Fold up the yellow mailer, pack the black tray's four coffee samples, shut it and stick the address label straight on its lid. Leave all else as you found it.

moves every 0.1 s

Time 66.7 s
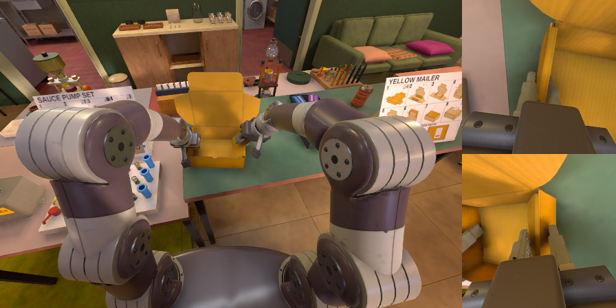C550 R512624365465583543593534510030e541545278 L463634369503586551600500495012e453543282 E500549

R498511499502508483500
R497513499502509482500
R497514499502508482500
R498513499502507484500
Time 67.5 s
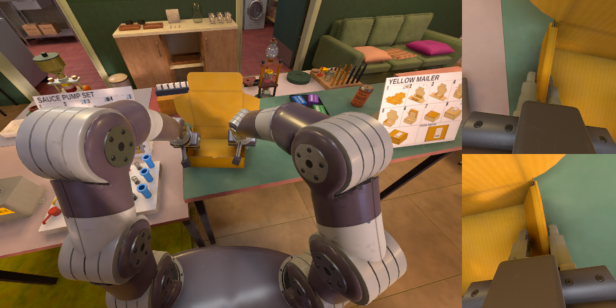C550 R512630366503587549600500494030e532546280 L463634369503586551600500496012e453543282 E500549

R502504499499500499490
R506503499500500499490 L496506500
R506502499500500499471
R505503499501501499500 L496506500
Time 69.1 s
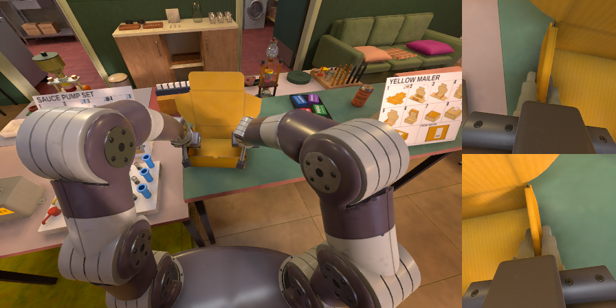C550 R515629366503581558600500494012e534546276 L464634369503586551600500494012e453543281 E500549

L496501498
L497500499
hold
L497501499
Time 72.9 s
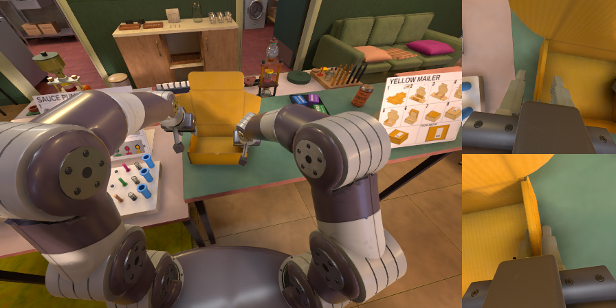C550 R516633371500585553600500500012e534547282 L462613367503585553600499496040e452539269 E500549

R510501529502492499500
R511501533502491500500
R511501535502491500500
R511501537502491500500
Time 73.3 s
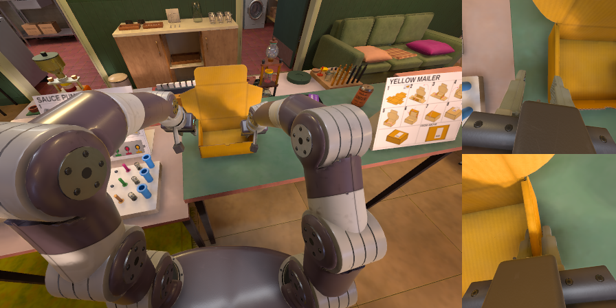C550 R522633386493585552599500513012e536550292 L462613367503585553600499496040e452539268 E500549

R511501537502490500500
R510501536502490500500
R509501535502490500500
R508501533502491500500
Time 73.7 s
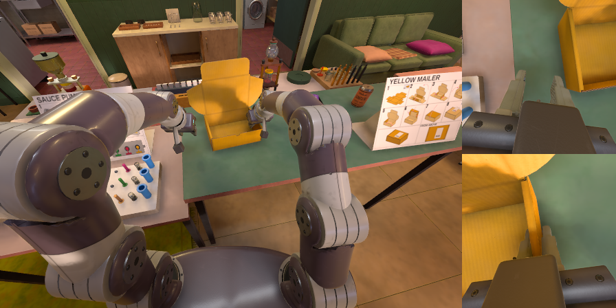C550 R527633402485585551596500529012e539558304 L462613367503585553600499496040e452539268 E500549

R507501530502492500500
R506501525502493500500
R504501519502494501500
R502501511
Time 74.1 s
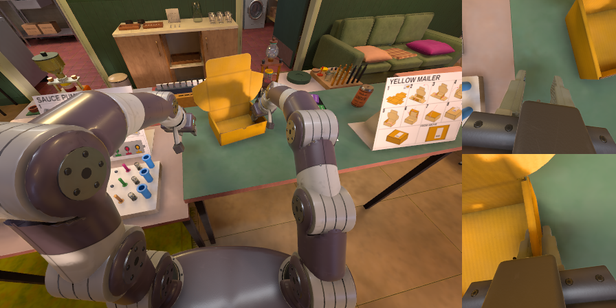C550 R530633413480585549593500538012e542567314 L462613367503585553600499496040e452539268 E500549

R499501503502499500500
hold
R498502498
R498502498501500501528
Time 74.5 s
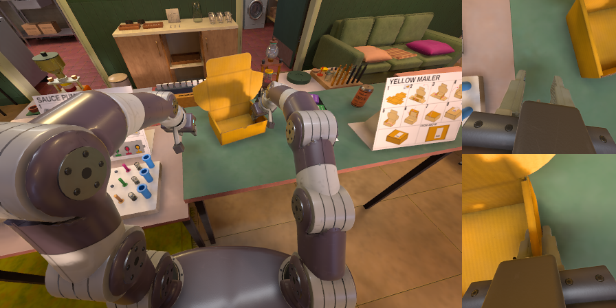C550 R530632413480584550592500538014e543568315 L462613367503585553600499496040e452539268 E500549

hold
R498503498501500500500
hold
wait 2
R498501498
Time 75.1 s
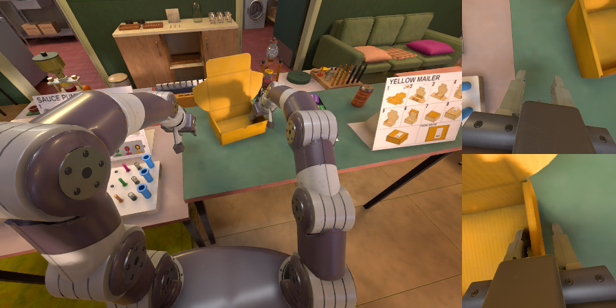C550 R530632413479584550592500539040e543568315 L462613367503585553600499496040e452539268 E500549

R498489498
R498475498
R499469497
R500471496500501500500
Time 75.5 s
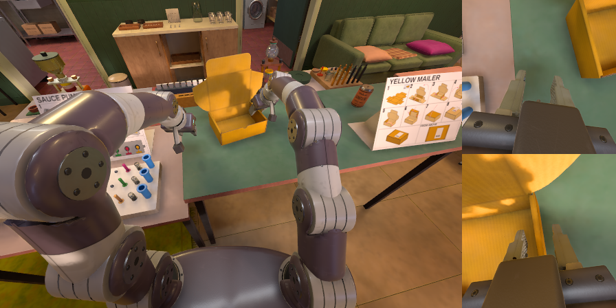C550 R530622413479584550592500538040e543565313 L462613367503585553600499496040e452539268 E500549

R500473496
R502475494499502500500
R509483488498505500500
R515491481497507499500
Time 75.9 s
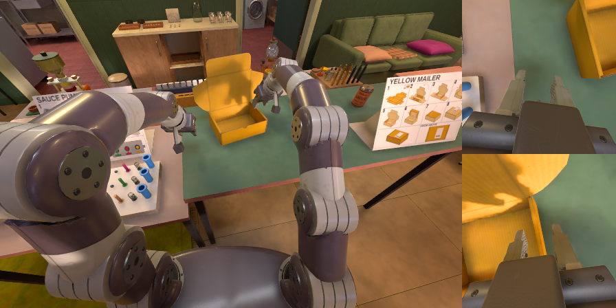C550 R533612410482585550594501533040e543562310 L462613367503585553600499496040e452539268 E500549

R519495477497508499500
R519496477496509499500
R519498477496509499500
R519499477497508500500
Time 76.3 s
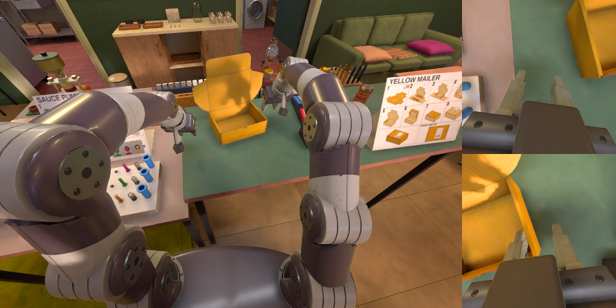C550 R542611400489587547598501520040e545555302 L462613367503585553600499496040e452539268 E500549

R520499477497508500500
R520500477497508500500
R520500477497508500500
R519499477497508500500
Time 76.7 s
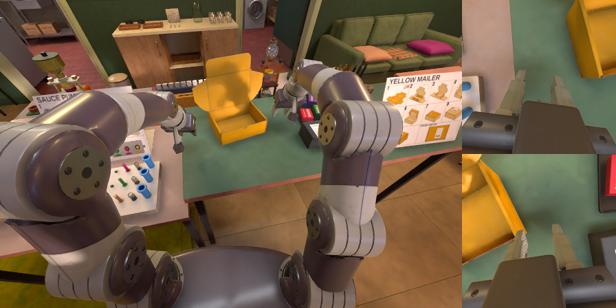C550 R552610390494589545600503508040e548550294 L462613367503585553600499496040e452539268 E500549

R519498477497508500500
R519498477498508499500
R520499477498509499500
R519499477498509500500
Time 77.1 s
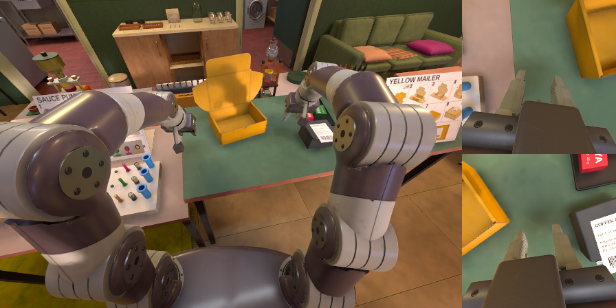C550 R561609381499590543600503495040e549546287 L462613367503585553600499496040e452539268 E500549

R519499477498509500500
R519499477498509500500
R519499477498509500500
R519499477498509499500
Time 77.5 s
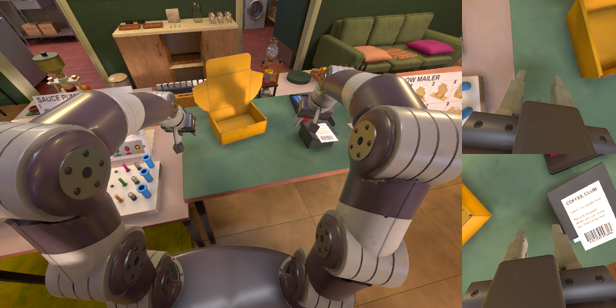C550 R570609371505591541598503481040e550543279 L462613367503585553600499496040e452539269 E500549

R519499477498509499500
R520499476498509499500
R525498470498512499500
R529498466498515499500
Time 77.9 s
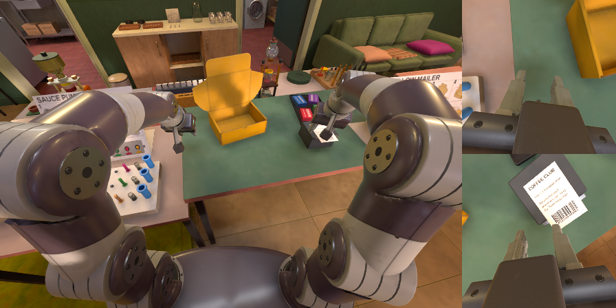C550 R581608359512592537594502465040e550540271 L462613367503585553600499496040e452539269 E500549

R524499471498513499500
R516499480498509498500
R507500489
R501500496
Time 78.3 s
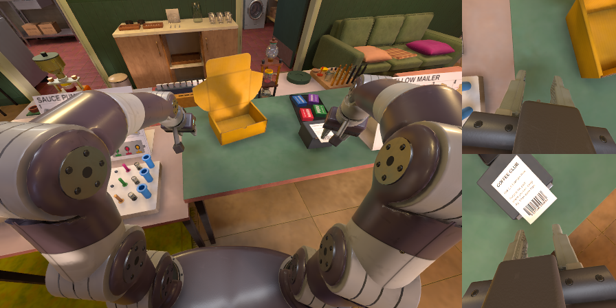C550 R587608352517593534589500455040e550539266 L462613367503585553600499496040e452539269 E500549

hold
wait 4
R498499498
hold
hold
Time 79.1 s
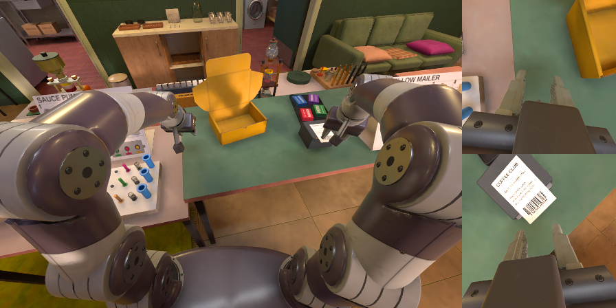C550 R587608352517593534589500455040e550539266 L462613367503585553600499496040e452539269 E500549

hold
R499499499 L498499499
R499494499e508497516 L498495499e503497513
R498488499e508490516 L498489498e503489513
R498482499e508484516 L497483498e503483514
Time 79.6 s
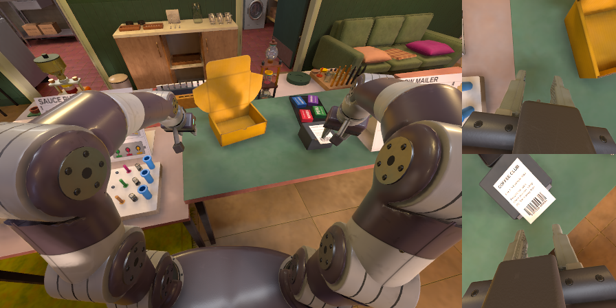C550 R587608352517593533589500455040e550539266 L462613367503585553600499496040e451539268 E500549

R498477498e508482516 L497478499e503481513
R498473498e507482515 L498473499e503481512
R499475499e508483516 L498476498e503482512
R499478499e508483517 L498479498e503482513
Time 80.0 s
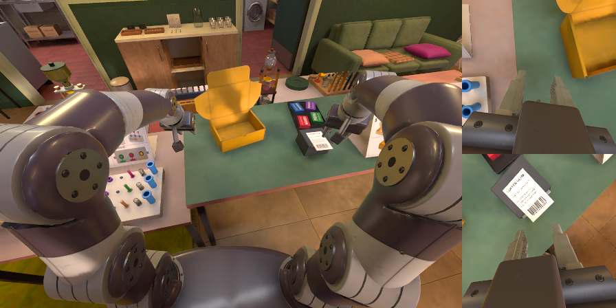C550 R587606351517593534589500455040e550539266 L462611367503585553600499496040e451539268 E500549

R498480499e508483517 L498480499e503482515
R498480499e508483517 L498480499e503481515
R498479498e508483517 L497480499e503481515
R498479498e508482517 L497481499e503482515
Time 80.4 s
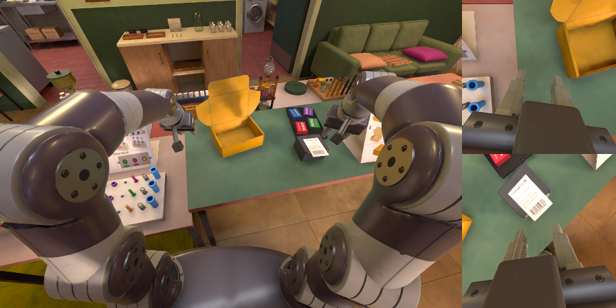C550 R587606351517593533589500455040e550539266 L462611367503585553600499496040e451538267 E500549

R498480499e508483517 L498481498e503482515
R498480499e508484518 L498479498e503482514
R498479499e508483517 L497480499e503482515
R498481498e508483518 L497482499e503482516
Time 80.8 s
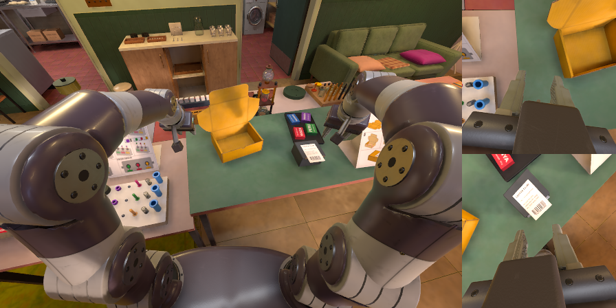C550 R587606351517593534589500455040e549539265 L462611367503585553600499496040e451538267 E500549

R498484499e509483519 L498485499e504482517
R498490499e509489519 L498490498e504487516
R498496499e509498518
hold
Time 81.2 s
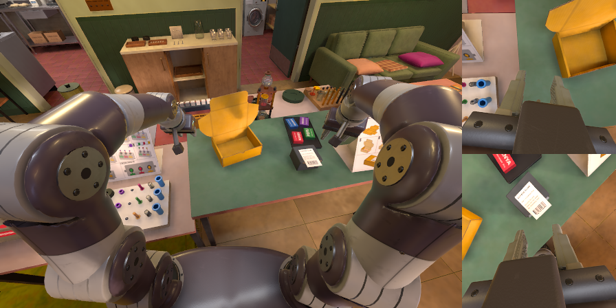C550 R587608351517593533589500455040e549539266 L462613366503585553600499496040e451539268 E500549

hold
hold
hold
B500499501
B503494505
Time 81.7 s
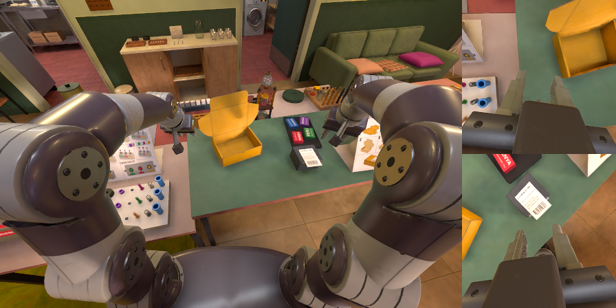C550 R587608351517593534589500455040e550539266 L462613366503585553600499496040e451539268 E500549

B508485514
R501501500 B514474525
B519465534
R509506508499501501500 B523456542
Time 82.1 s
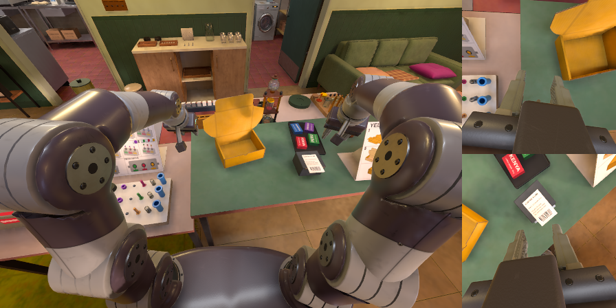C549 R591606355518592534589499455040e558540275 L466612371504584554600498496040e458539277 E500549

R508506507 B527449548
B530446552
B531445553
B530446553
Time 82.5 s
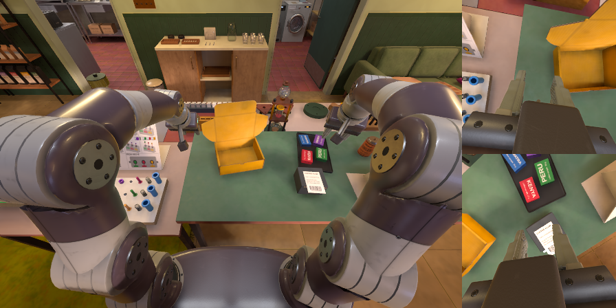C549 R591608356517593533589500454040e556540275 L466613371503585553600499496040e456539276 E500549

B528449550
B525454544
B521462537
B516471529
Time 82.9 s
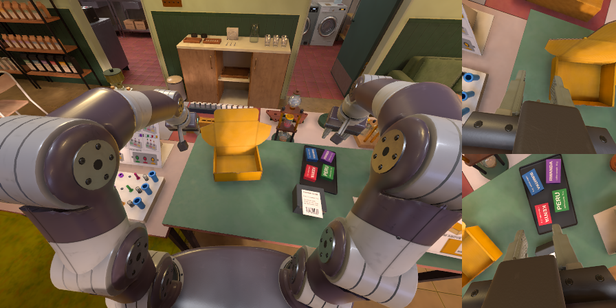C549 R590608355517593533589500454040e555540274 L465613371503585553600499496040e455539275 E500549

B510480519
B504491508
hold
R498498498
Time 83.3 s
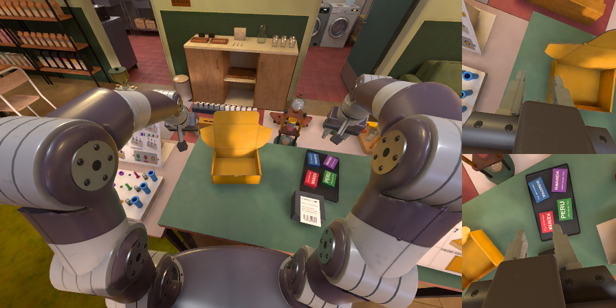C549 R590608355517593533589500454040e555540274 L465613370503585553600499496040e456539275 E500549

hold
hold
hold
hold
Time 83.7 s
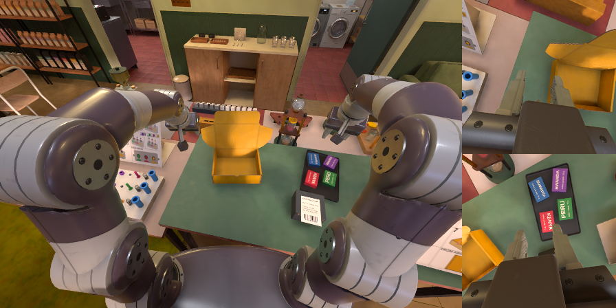C549 R591608355517593533589500454040e556540274 L466613371503585553600499496040e456539276 E500549

hold
R503511507497498500525
R507525516494495501500
R511537523493493502500
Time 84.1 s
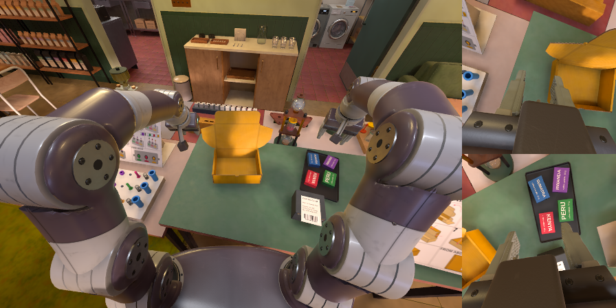C549 R593613359516594529590498457065e559542281 L466613371503585553600499496040e457539276 E500549

R513545526492492502500
R514549528494492502500
R515550528496492502500
R516549527498493502500
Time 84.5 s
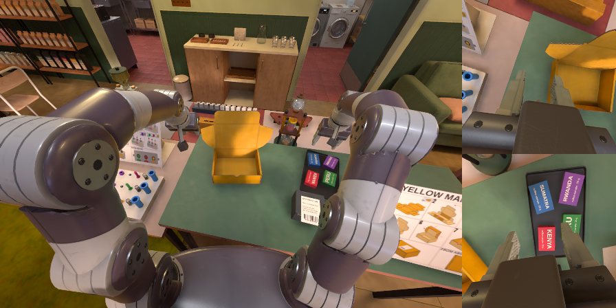C549 R599634371509597521595498469065e569555300 L466613371503585553600499496040e456539275 E500549

R516547526499493502500
R512540521500494501500
R508531514501496500500
R504516507
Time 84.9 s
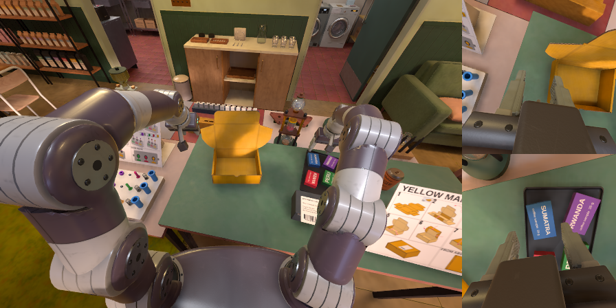C549 R605653381505598519597500477065e576569312 L466613370503585553600499496040e456539275 E500549

R500504501
R499499499
hold
R500501499500500500497
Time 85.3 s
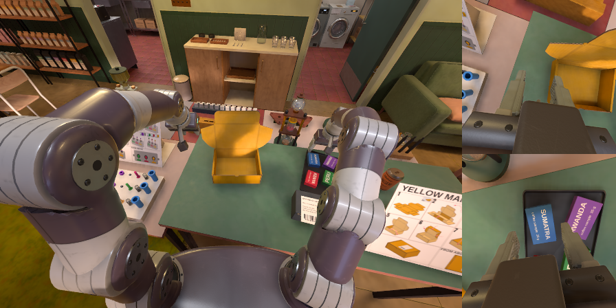C549 R605654382505598520597500478065e576570313 L466613370503585553600499496040e456539275 E500549

R500512498
R501523497501499500500
R501525497
R500521498500499500500
